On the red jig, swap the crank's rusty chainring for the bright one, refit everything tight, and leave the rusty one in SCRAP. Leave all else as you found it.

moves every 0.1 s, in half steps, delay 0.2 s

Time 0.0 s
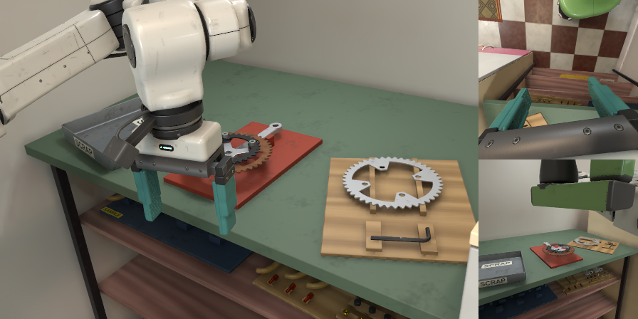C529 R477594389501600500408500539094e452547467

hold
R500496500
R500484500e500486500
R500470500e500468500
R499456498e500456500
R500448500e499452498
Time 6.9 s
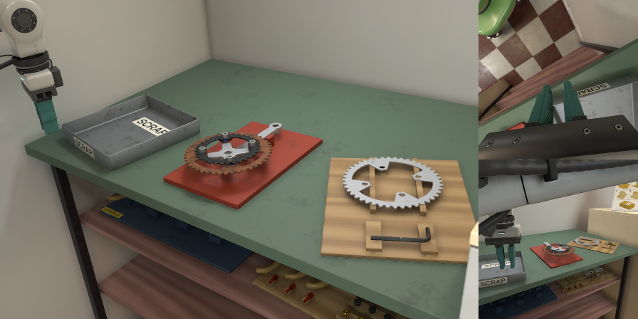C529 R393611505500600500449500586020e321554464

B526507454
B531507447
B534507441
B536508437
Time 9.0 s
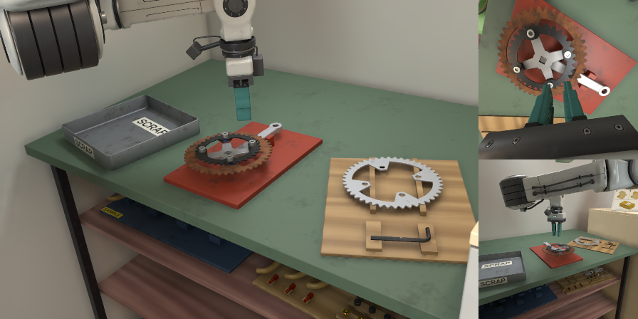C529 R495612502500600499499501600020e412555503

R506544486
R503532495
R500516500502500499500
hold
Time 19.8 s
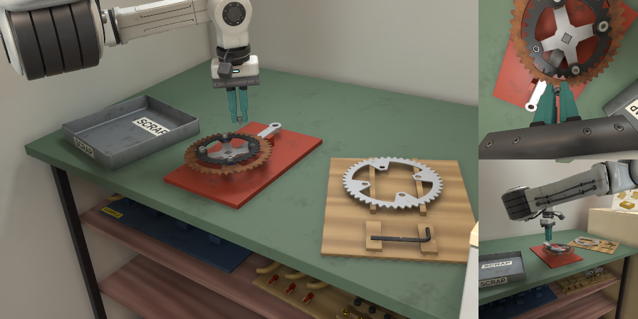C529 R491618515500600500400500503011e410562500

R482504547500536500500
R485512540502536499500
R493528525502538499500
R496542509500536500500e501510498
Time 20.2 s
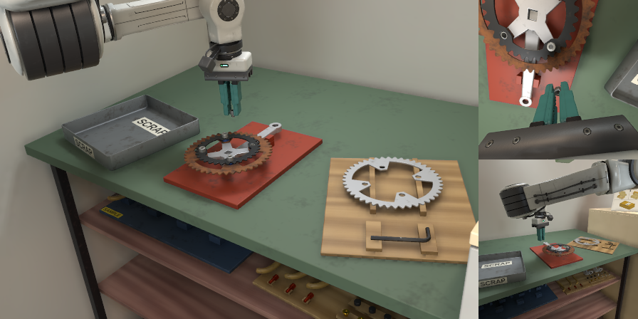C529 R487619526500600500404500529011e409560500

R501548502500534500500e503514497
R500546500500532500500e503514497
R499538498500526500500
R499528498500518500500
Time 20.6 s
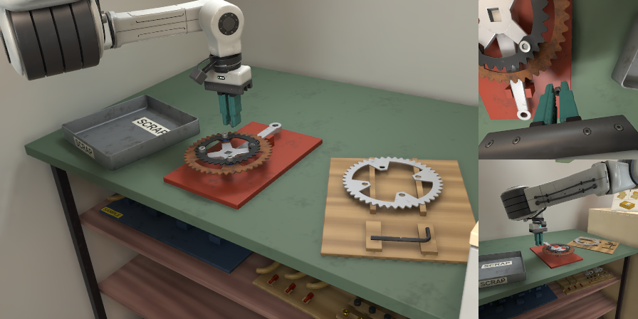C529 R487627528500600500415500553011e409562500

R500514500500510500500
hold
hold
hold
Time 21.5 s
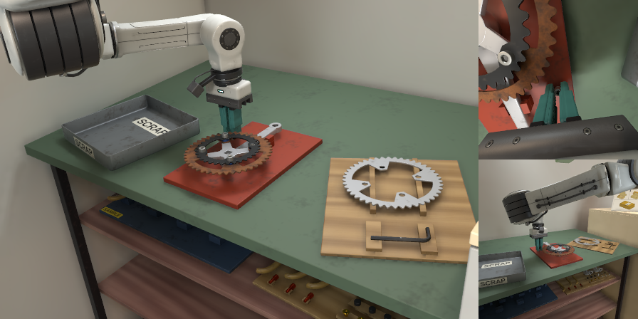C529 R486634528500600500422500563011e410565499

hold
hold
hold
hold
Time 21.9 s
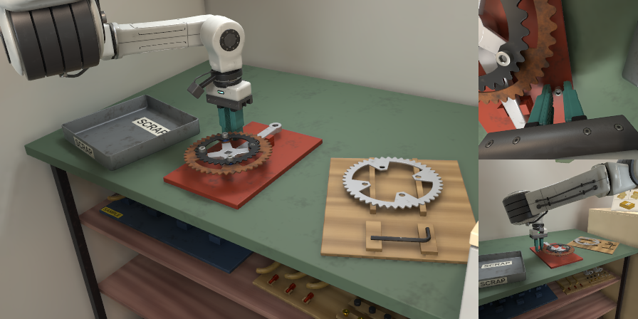C529 R486635528500600500422500563020e410566499

R500486500500504500500
R500472500500510500500
R500464500500520500500
R500466500500530500500
R500466500500536500500e496470507
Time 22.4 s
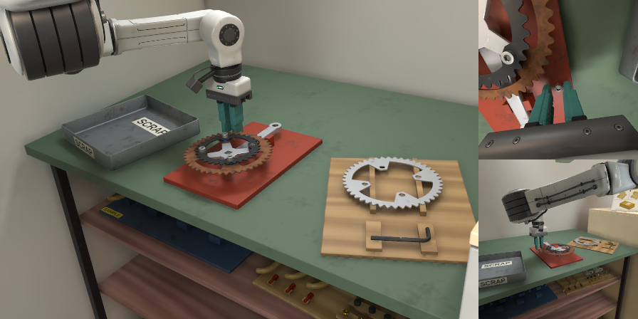C529 R487631528500600500425500567020e409564499

R500464500500538500500
R499464498500538500500
R499468496500538500500
R499476488500538500500
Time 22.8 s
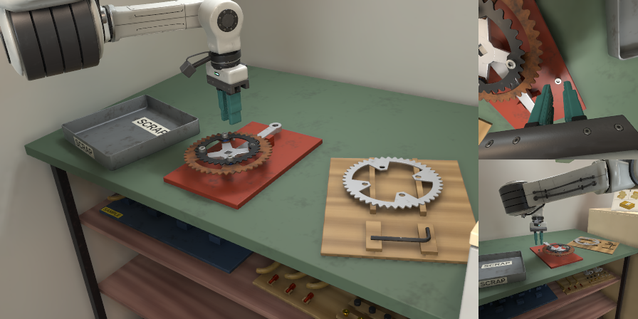C529 R487623528500600500445500584020e409558501

R496486478500538500500
R495494470500536500500
R494498466500536500500e489492497
R494500464500538500500e489490497
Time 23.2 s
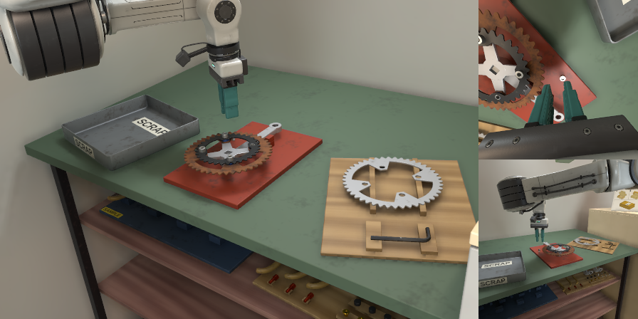C529 R486619525500600500470500596020e407555501

R494500464500538500500
R494500464500538500500
R494500464500536500500
R494500466500536500500
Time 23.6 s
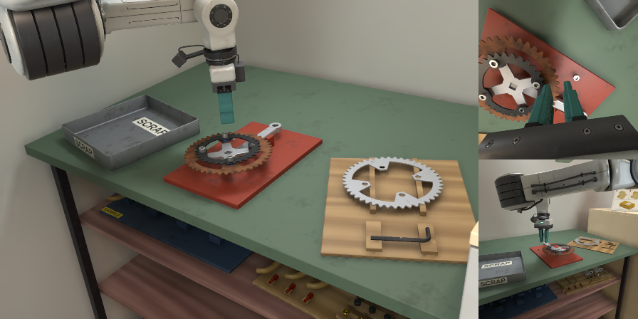C529 R485619517500600500498500600020e404554500

R495498468498534501500
R495498474498526501500
R497500482500518500500
R499500490500510500500
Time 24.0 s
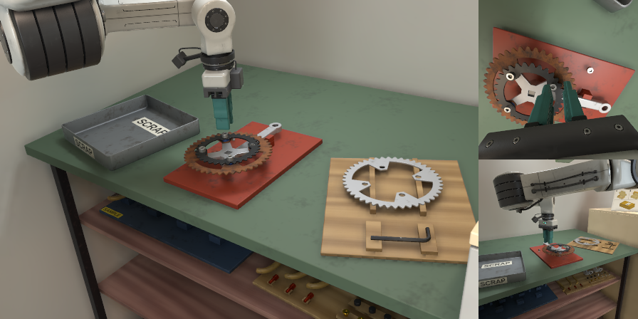C529 R484619510500600500523500597020e402554499

R499500496500504500500
hold
R500498500
hold
hold
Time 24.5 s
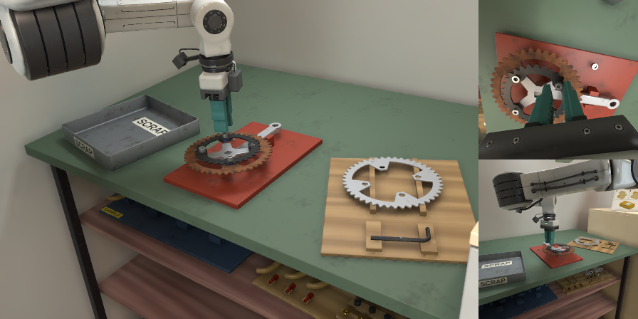C529 R483619509500600500529500596020e401554499

R500500500
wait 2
R500512500
R500522500
R500524500e502508499
R500520500e504504501
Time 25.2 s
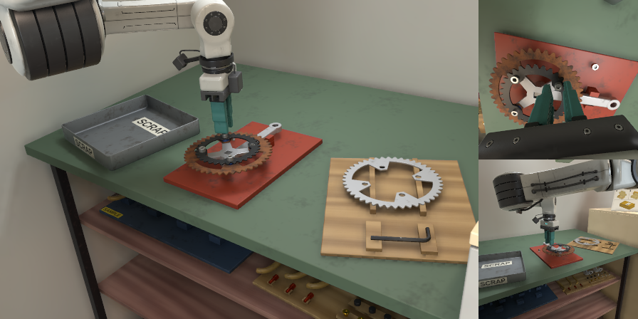C529 R483621509500600500529500596020e401554499

hold
hold
R499500498
R499500498500500500480
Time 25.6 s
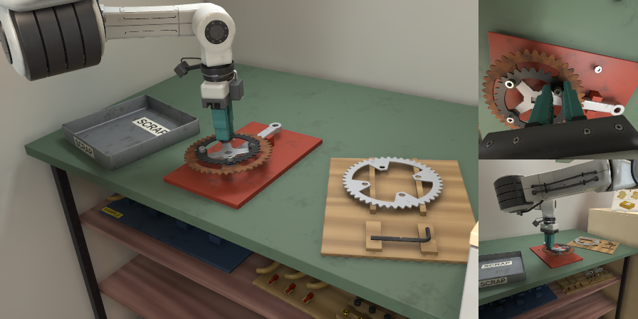C529 R483624509500600500529500596020e402555499

hold
hold
hold
hold
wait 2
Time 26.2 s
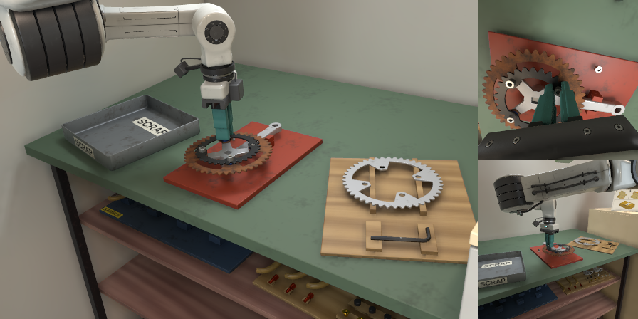C529 R483624509500600500529500596012e402555499

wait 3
R500500500500454500500
R500500500500416500510
R500500500500434500506
R500500500500474500500
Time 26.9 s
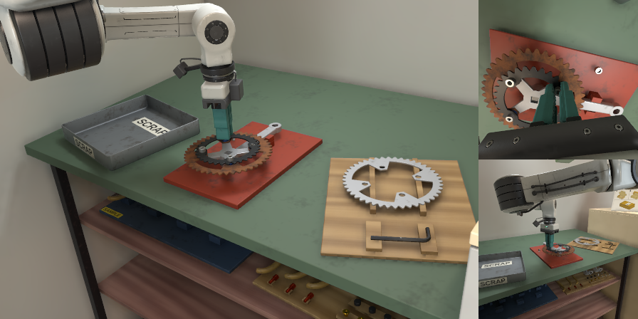C529 R483624509500600500518500598011e402556499

hold
hold
R502498493500500500500
R500498485
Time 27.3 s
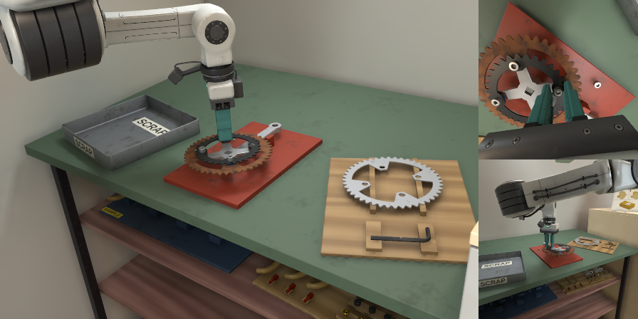C529 R483624509500600500488500599021e402559498

R486498487
R474498491
R476500503e481492493
R492500517
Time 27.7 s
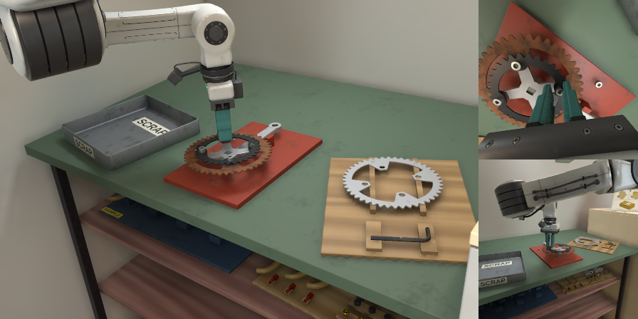C529 R483624508500600501488499599018e400559497

R523500522
R550498513
R543500498
R516500483
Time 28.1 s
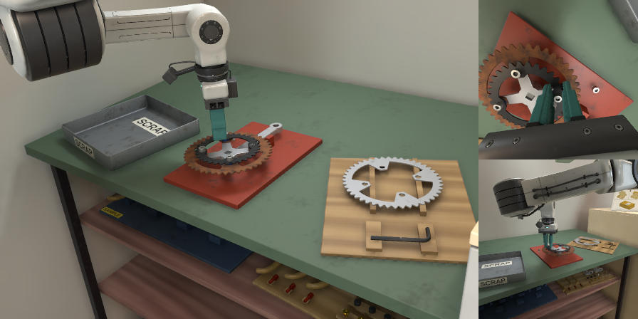C529 R481624509500600499489501599018e400558497

R477498478
R452498487
R457500502
R482500518e486492496
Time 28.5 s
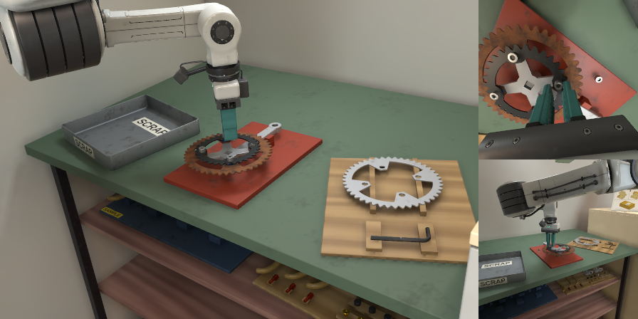C529 R485624508500600501488499599018e403559499

R523500520e525492514
R550498513
R546500499
R516500483
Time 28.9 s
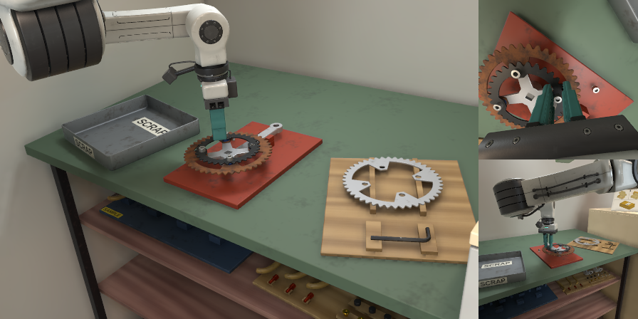C529 R481624509500600499489501599018e400558497

R477500478
R450498487
R456500500
R484500517
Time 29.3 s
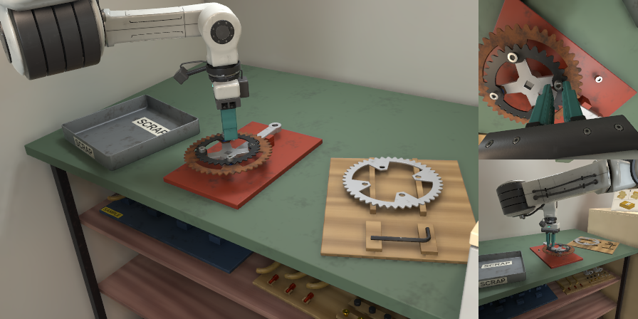C529 R486624508500600501488499599018e403559499

R523500522
R550498513
R543498498e539498518
R516500483e512496507
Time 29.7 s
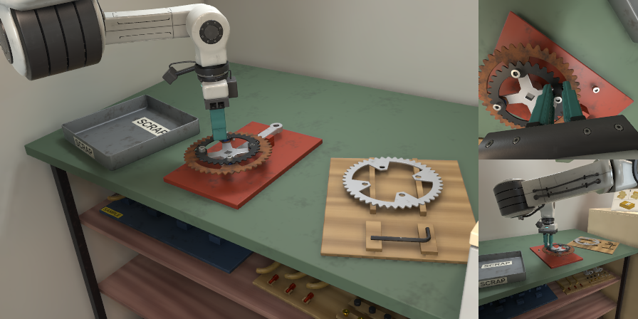C529 R482624509500600499489501599018e400559497

R477500478
R450500487
R456500500
R484500517
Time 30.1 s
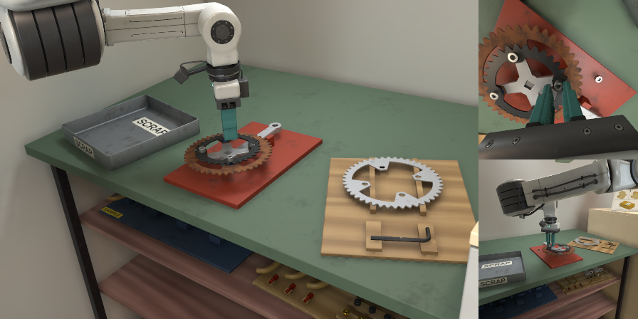C529 R485624508500600501488499599018e403558499

R523500522
R550498513
R543498496
R513500481
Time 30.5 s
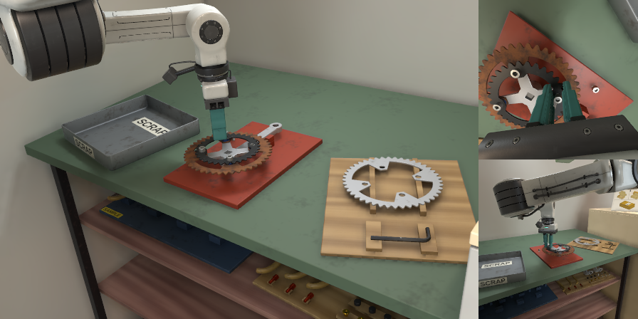C529 R482624510500600500489500599018e400558497

R475500478e476496490
R450500487e453492481
R459500502
R487500519
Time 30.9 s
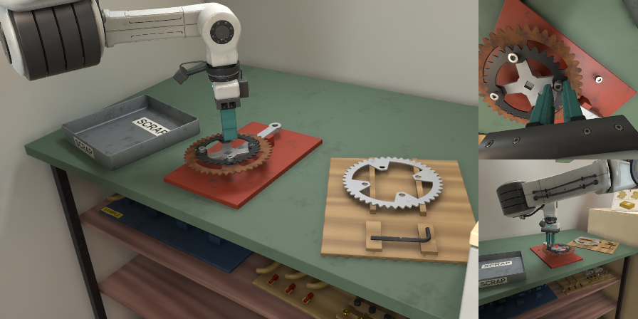C529 R485624508500600501488499599018e403559499

R523500522
R550498513
R541498496
R515498481
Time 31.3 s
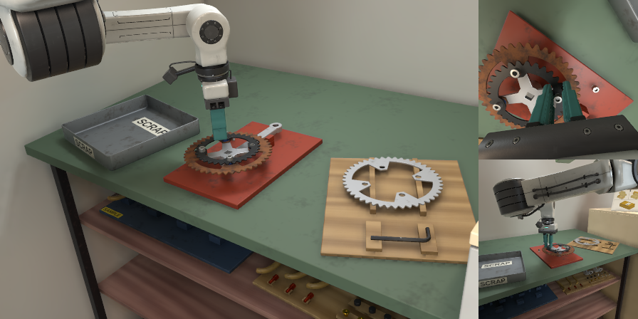C529 R482624510500600500489500599018e400558497

R489498478
R478500490
R480500497
R491500505
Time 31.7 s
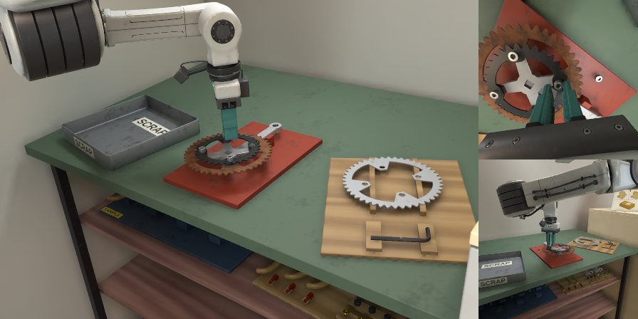C529 R486624508500600501488499599018e404559499

R498500507
hold
hold
hold
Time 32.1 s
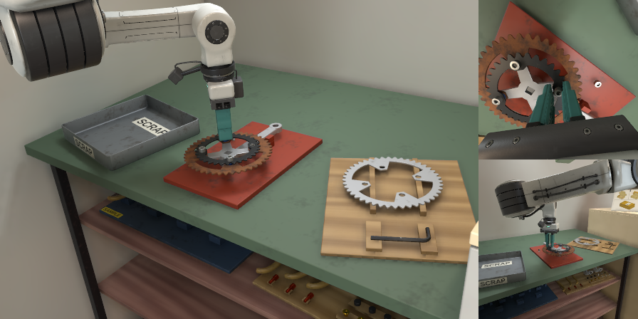C529 R483624509500600500488500599017e402559498

R500496500
R499494498500500500483
R499494498
hold
hold
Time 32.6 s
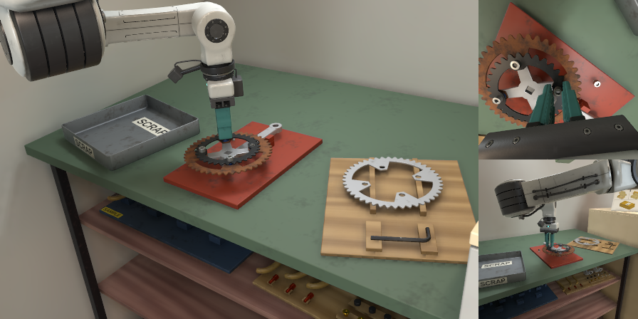C529 R483624509500600500488500599017e402559498

hold
hold
R500500500500492500500e502496501
R500500500500454500500e499504498
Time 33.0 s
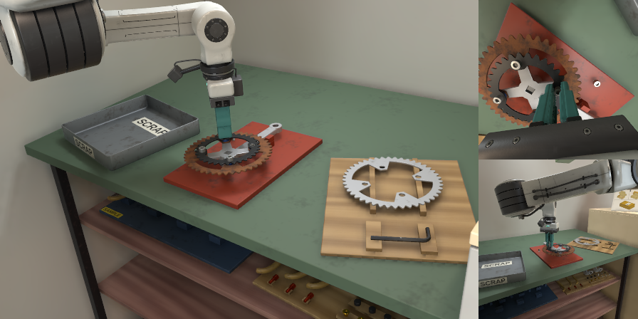C529 R483623509500600500488500599012e401558498

R500500500500414500500
R500500500500392500500
R500500500500396500500e500526492
R500498500500434500500
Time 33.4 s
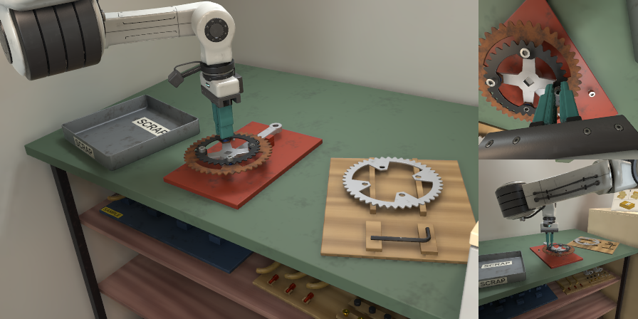C529 R483623509500600500449500586012e401560497

R499494498500474500500
R499492498
R500492500
hold
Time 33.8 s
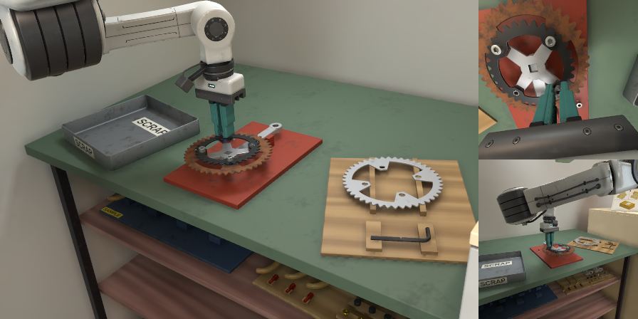C529 R483623509500600500419500559012e401564496

hold
hold
R504482507
R510470520500502500500
R523476551
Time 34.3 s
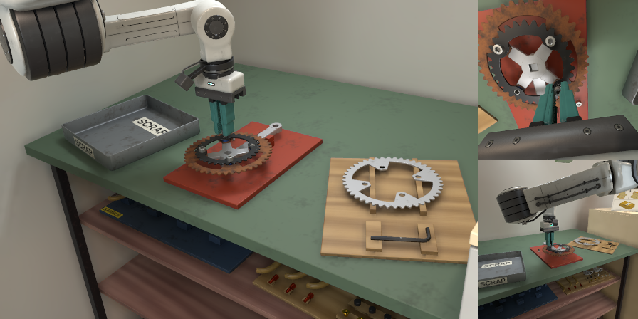C529 R483622509500600500419500559012e401563496

R536492581500502500500
R545498597
R546500601502502499500e569480528
R546502601502504499500
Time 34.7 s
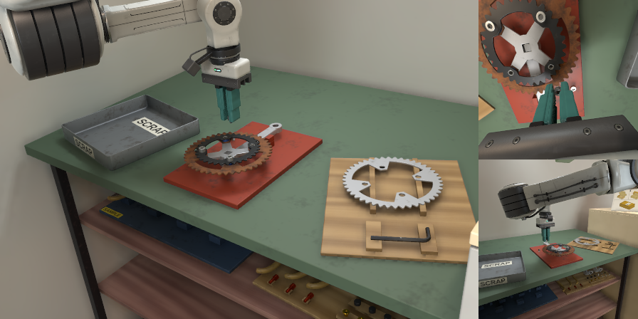C529 R488618519500600499420500560012e407560500

R542510594
R530536566502502499500
R517562537
R506568515502502499500
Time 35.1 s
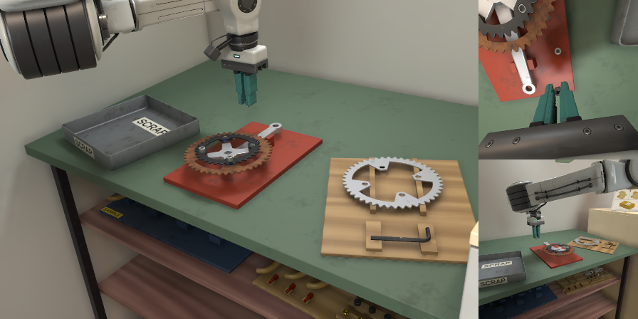C529 R496618537500600499421500561012e423557505

R501554504e509522495
R500530500
hold
hold
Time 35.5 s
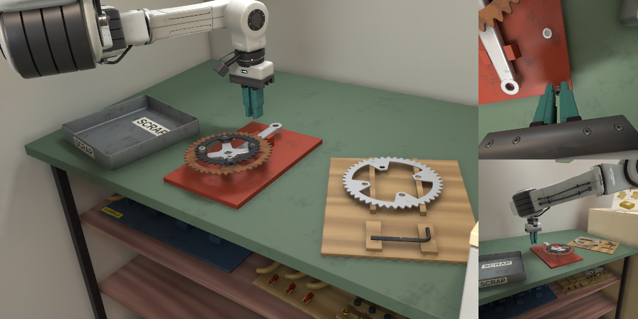C529 R500631544500600500422500562012e428563504

hold
hold
R500506500
R500514500500502500510
R500512500500502500508
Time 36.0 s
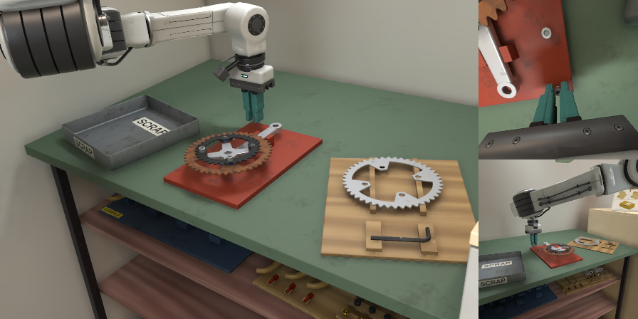C529 R500632544500600500422500562012e428563504

hold
R499500498
hold
hold
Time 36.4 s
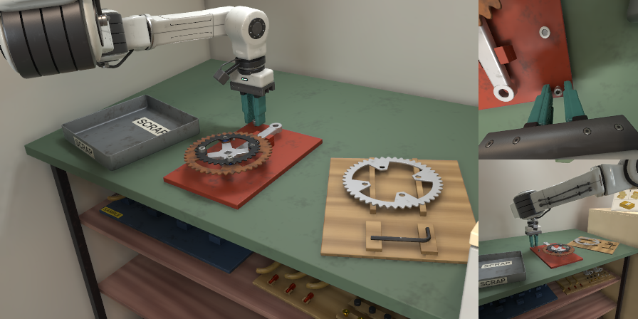C529 R500634544500600500422500563022e428564504

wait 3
R500480500
R500458500
R497436497
R492428486
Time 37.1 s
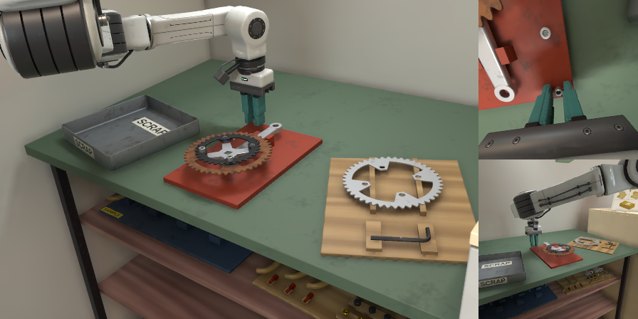C529 R500633544500600500422500563020e428564504

R480446460500502500500e458474500
R464472435e439488491
R455492419500502500500e430504483
R451496412498502501500e429510477
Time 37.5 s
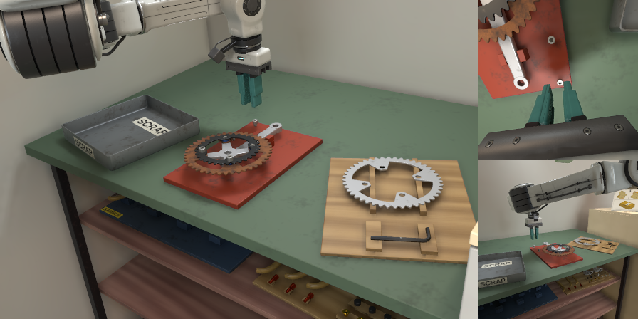C529 R498620541500600500423500563020e423558505

R450500408498502501500e432512474
R450500408498502501500e435514471
R450502408498502501500e435512469
R451500410498504501500
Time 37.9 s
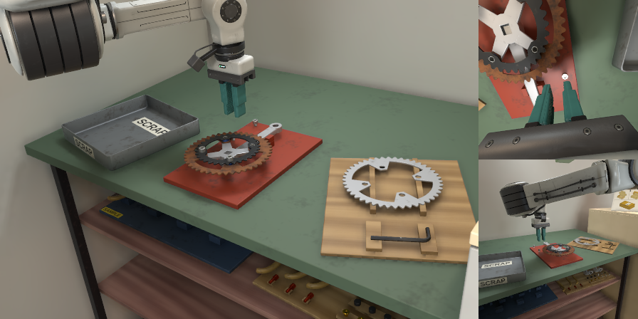C529 R488619523500600501424500564020e408559500

R452500414
R455500419
R464500435
R476500455
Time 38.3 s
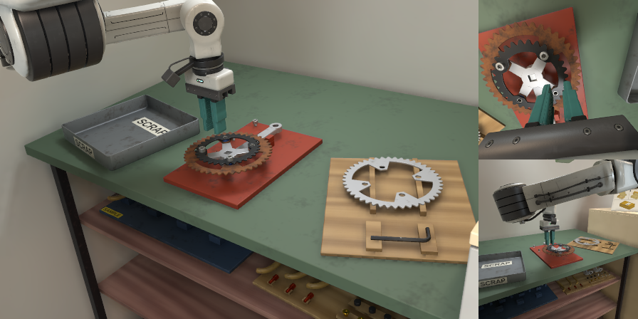C529 R478619507500600501425500566020e395562494

R489500476500502500500
hold
hold
hold
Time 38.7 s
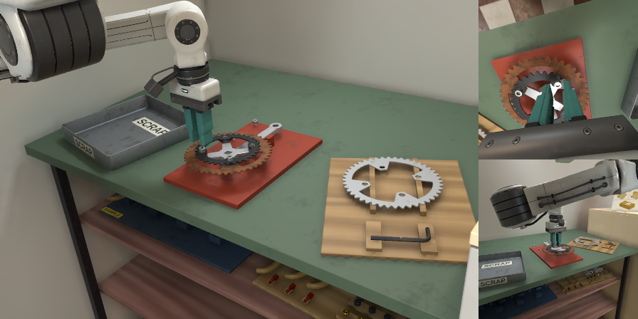C529 R472619494500600501425500566020e389563490

R500500500
hold
hold
R500512500
R500522500e499506498
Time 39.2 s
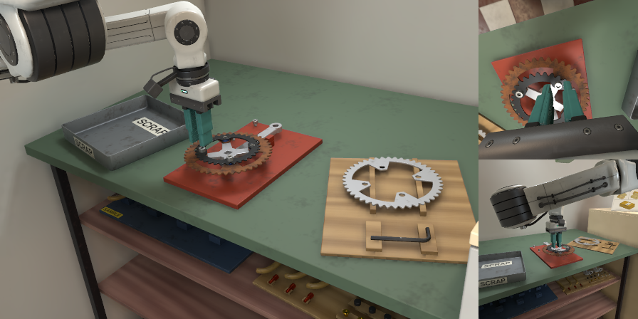C529 R472619494500600500426500567020e389563489

R500524500e499506498
R500518500
R500512500
hold
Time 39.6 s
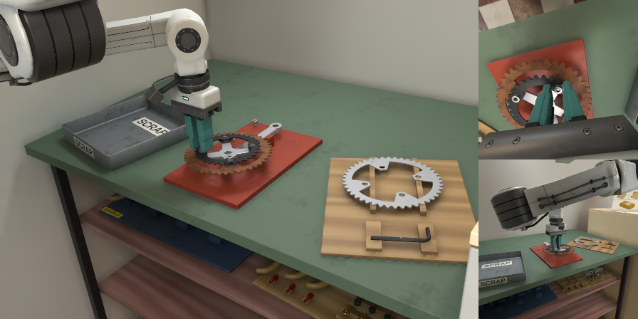C529 R472623494500600500426500567020e389564489

hold
R499498498500500500480
hold
hold
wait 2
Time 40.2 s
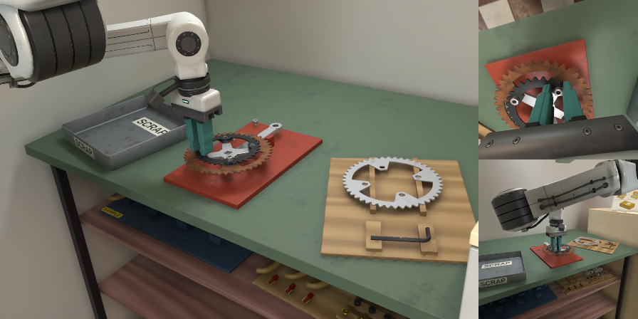C529 R472624494500600500426500567020e389565489

hold
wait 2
R500500500500454500500
R500500500500408500500
R500498500500388500500e508542483
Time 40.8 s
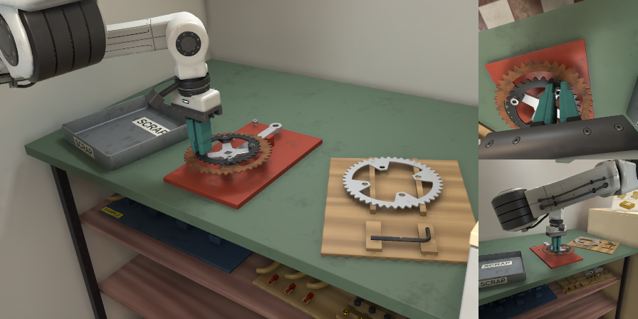C529 R472624494500600500426500567011e389565489

R500498500500394500510
R500500500500432500506
R500500500498474501500
hold
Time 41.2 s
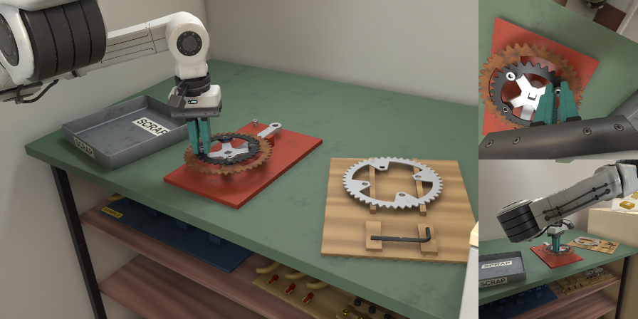C529 R472624494500600501400500502011e390573485

R500500500500500500500
hold
R502498499
R508498500
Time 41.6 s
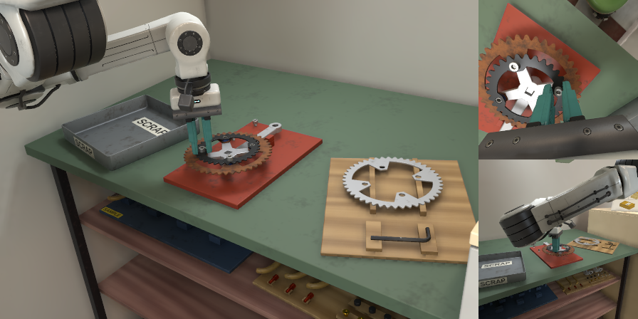C529 R472624494500600500401500490017e390575485

R512500499
R511500486
R509500474
R497500474
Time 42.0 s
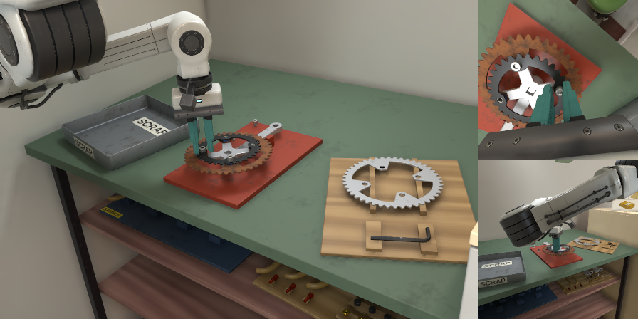C529 R472624494499600500401499490018e391575486

R483500491
R478500523
R487500550e490482503
R503500545
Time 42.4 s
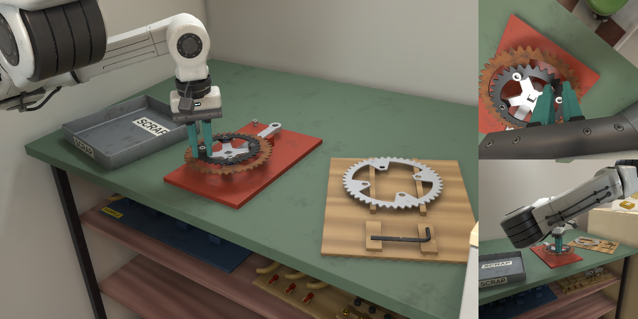C529 R472624491500600500401500490017e390576484

R518500518
R522500477
R513498450
R497500455
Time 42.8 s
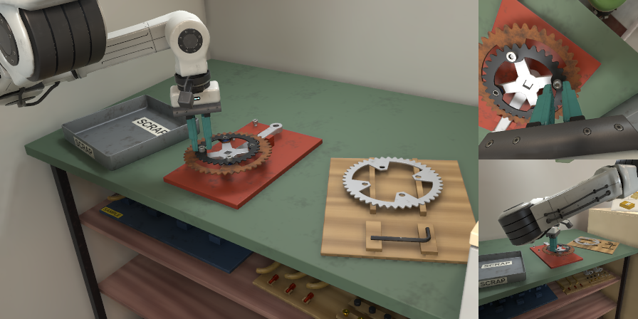C529 R472624498500600500400500490018e391574486

R482500482
R480500523
R487498550
R503498545
